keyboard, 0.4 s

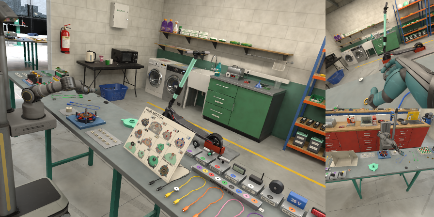R -553 633 1949, -37 39 84, 92 1 40, 27, tips 13 12 91, 13 66 92, 5 36 63. Base. Camera 773, 5 34 94, 99 -15 0

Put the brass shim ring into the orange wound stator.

> a14 r1 w44 k18 q18 l15 x13 thumb 1 7 -2 index 2 -12 -3 middle 0 0 -2
